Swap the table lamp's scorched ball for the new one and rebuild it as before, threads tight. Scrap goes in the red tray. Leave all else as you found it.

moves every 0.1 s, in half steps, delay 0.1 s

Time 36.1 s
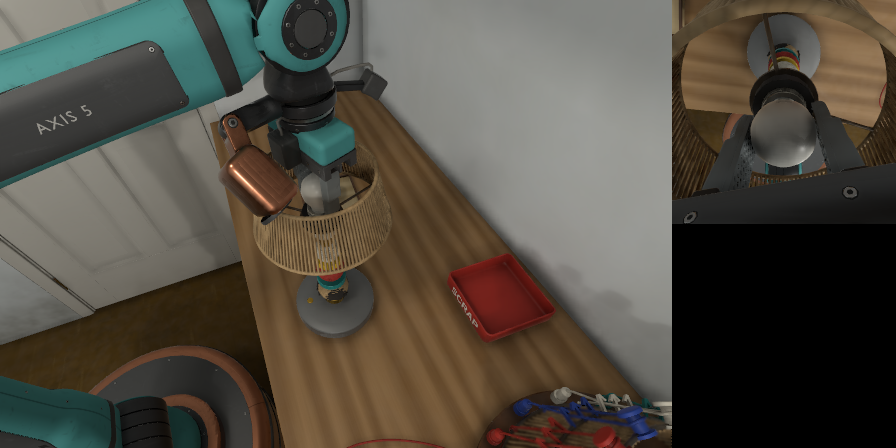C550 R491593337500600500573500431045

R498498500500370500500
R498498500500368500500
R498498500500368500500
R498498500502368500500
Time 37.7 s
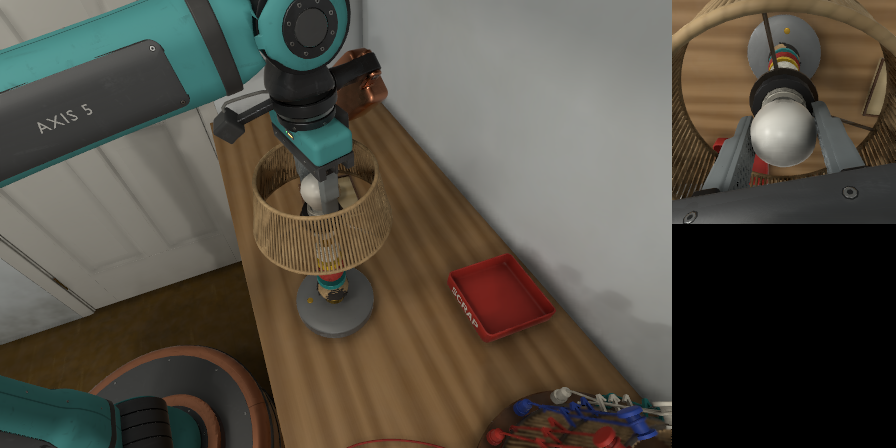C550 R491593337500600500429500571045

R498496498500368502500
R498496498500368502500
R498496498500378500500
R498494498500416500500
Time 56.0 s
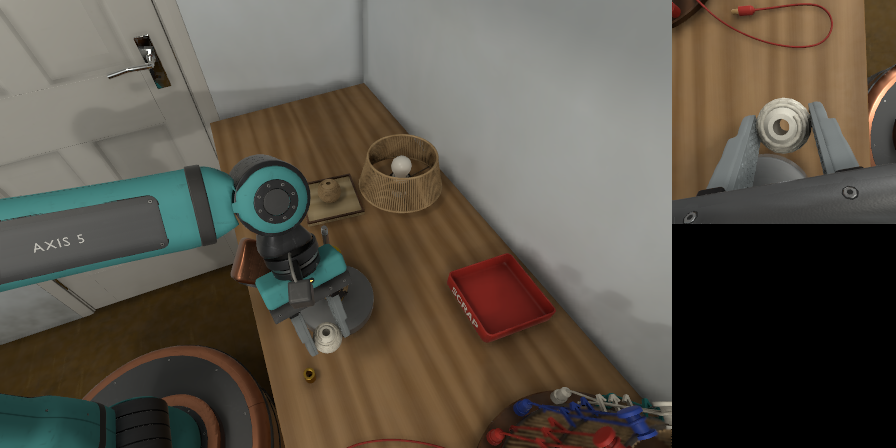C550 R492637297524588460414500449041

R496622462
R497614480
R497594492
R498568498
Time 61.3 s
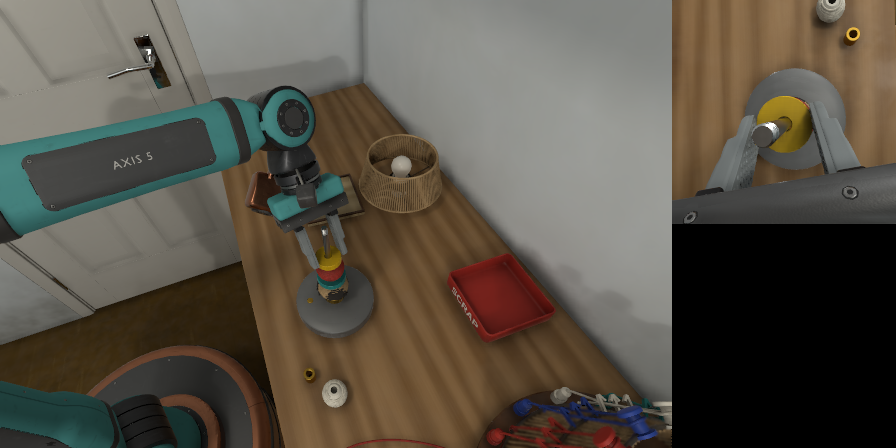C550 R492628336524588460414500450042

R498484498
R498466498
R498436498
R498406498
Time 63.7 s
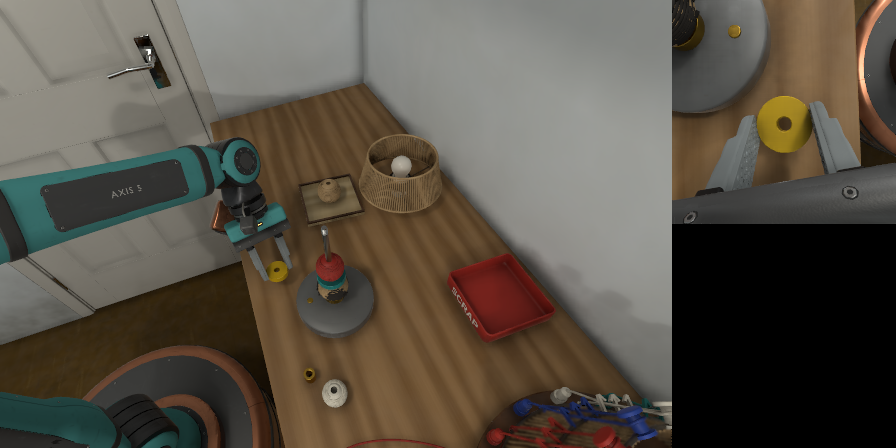C550 R463661349524588459414500449042

R498534498
R498524498
hold
hold
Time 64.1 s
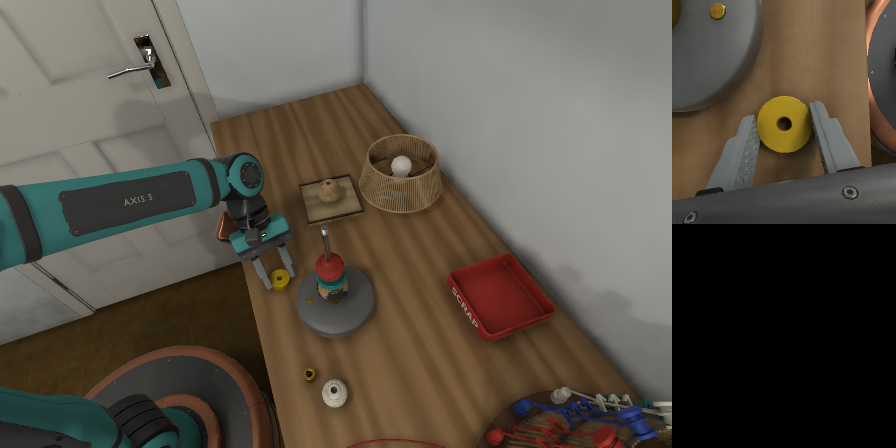C550 R463665349524588459414500449042

hold
hold
R500498498500500500526
hold
hold
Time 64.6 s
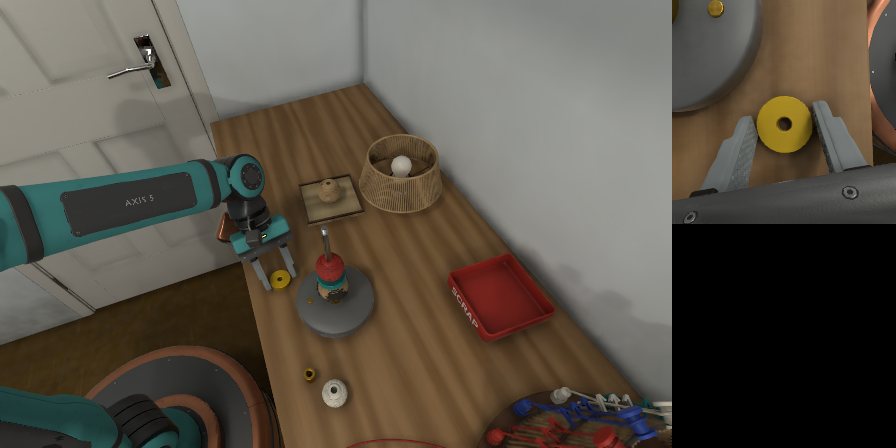C550 R463665349524588459414500449068

hold
R498490500
R498478500
R502452498
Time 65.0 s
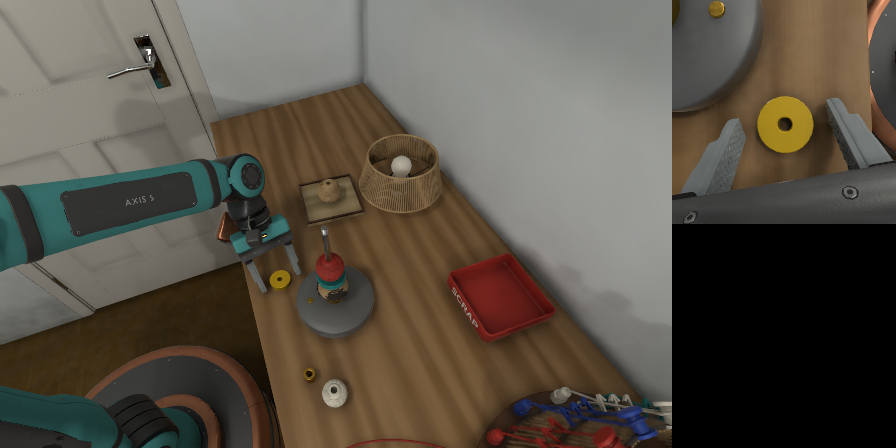C550 R463664350524588459414500449068

R509422495
R527398490
R548388485
R566390480
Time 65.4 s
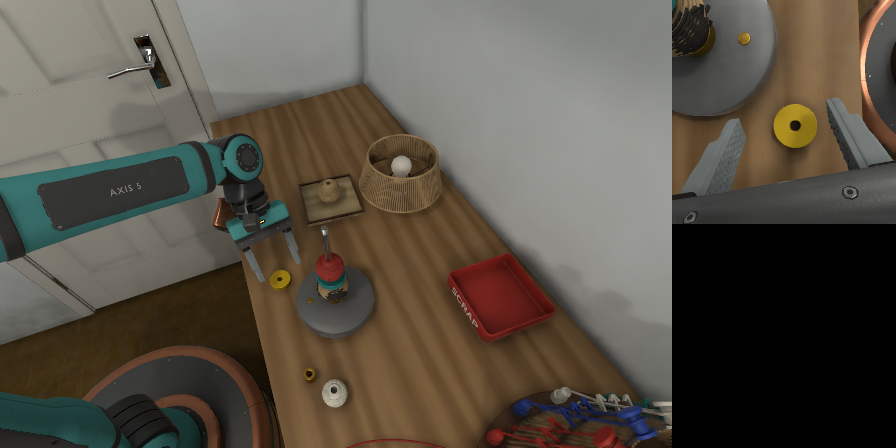C550 R467649349524588460414500449068

R577394476
R581398476
R581402476
R569416478
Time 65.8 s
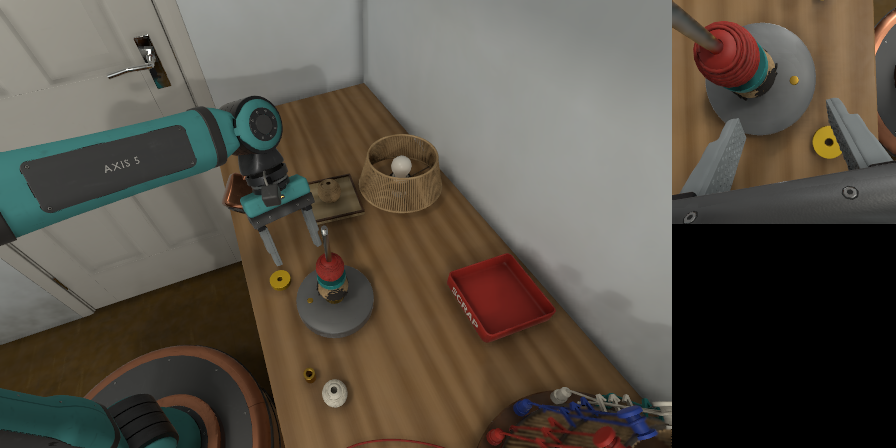C550 R480632345523589460414500450068

R552438484
R531460489
R515480494
hold
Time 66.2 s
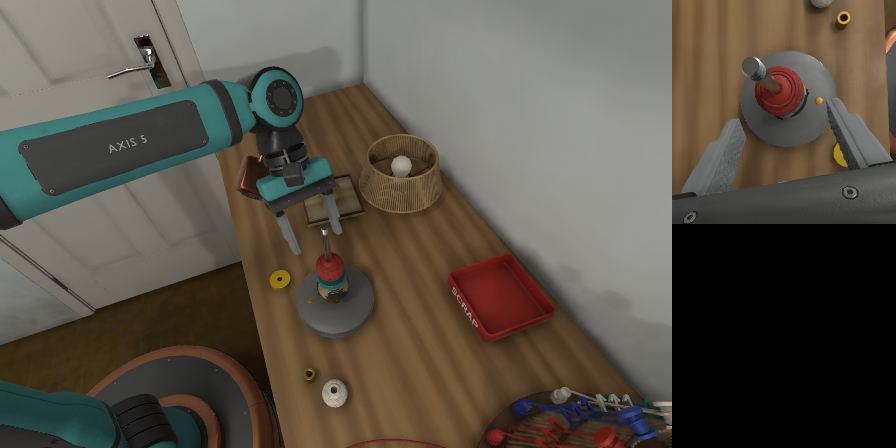C550 R488624343523588459414500450068

hold
hold
R503508492
R508522483
R514544472
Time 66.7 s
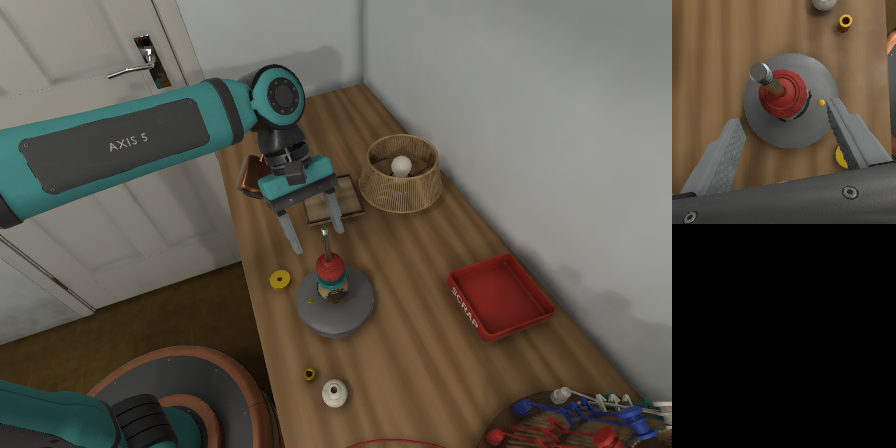C550 R488624342524588459414500449068

R517558465
R515558467
R511548478
R504528487
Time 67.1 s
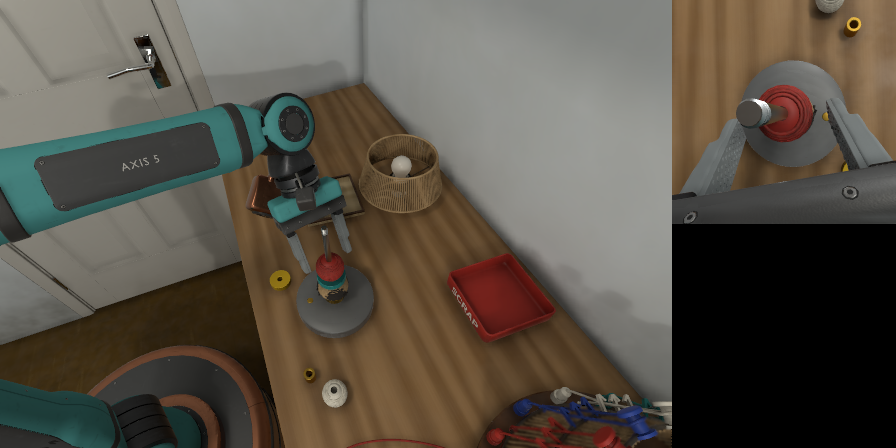C550 R491634337523588459414500450068

hold
hold
hold
R498498498502500500476
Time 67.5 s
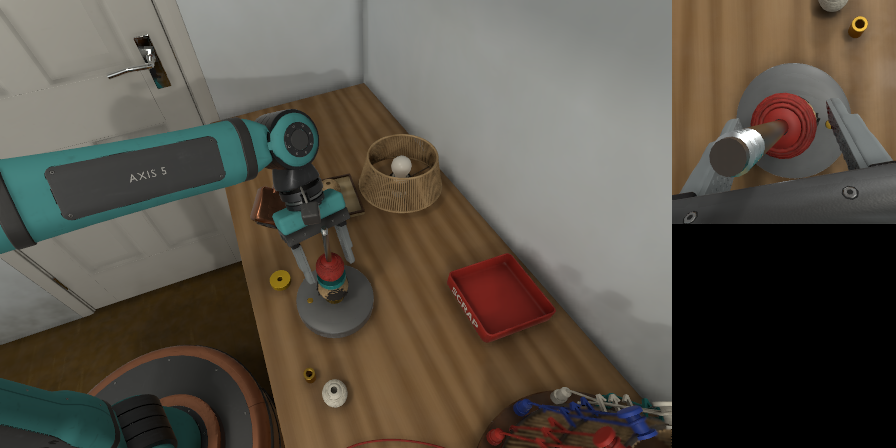C550 R492636336524588459414500449068

hold
hold
hold
R498496498
R498484500
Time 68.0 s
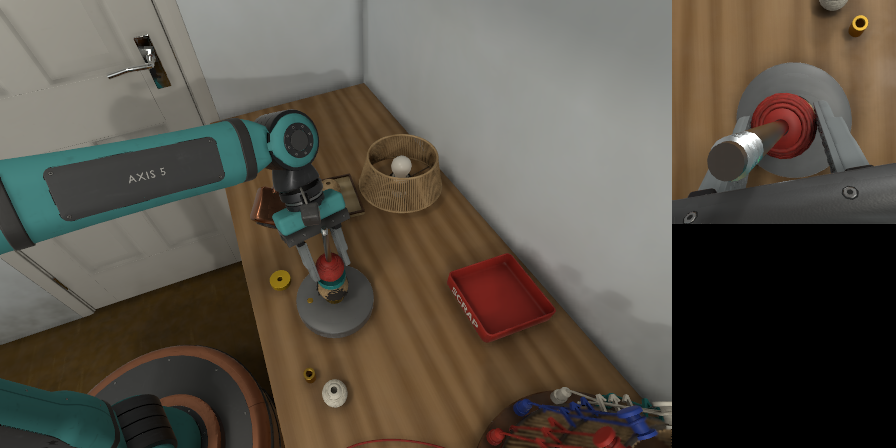C550 R492636336524589460414500449049

R498466500
R498434498
R498406498
R498382498
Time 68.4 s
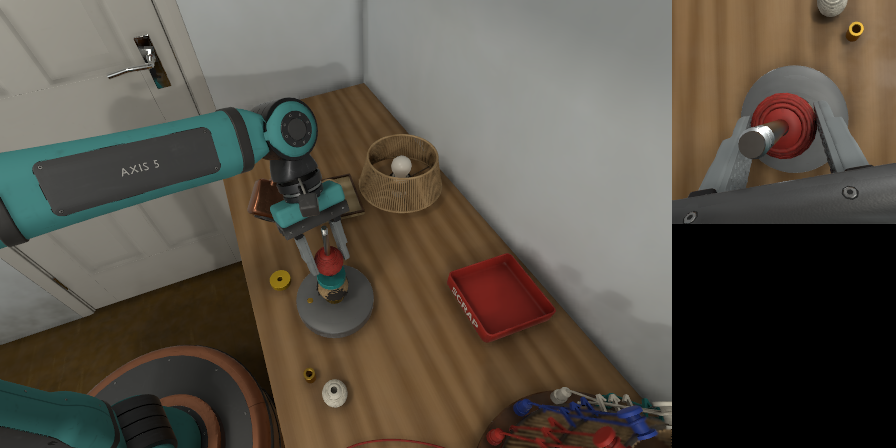C550 R492625336524589460414500449049

R498370498
R498364498
R498366500
R495386509
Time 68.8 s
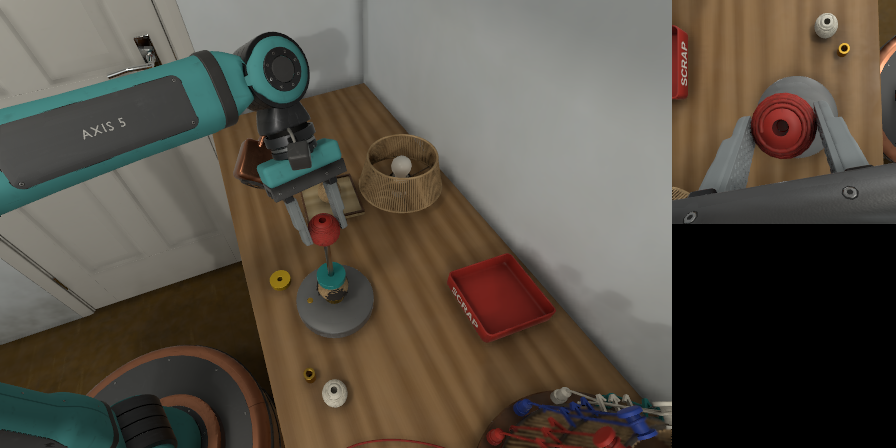C550 R492605336524589460414500449049

R493414523
R487460550
R481504574
R478548586
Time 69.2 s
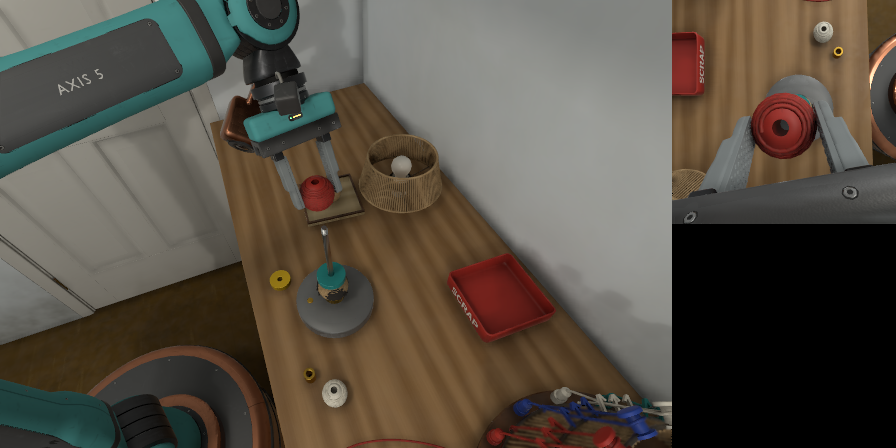C550 R490596344524588460414500450049

R478580582
R480602570
R482616559
R484620553
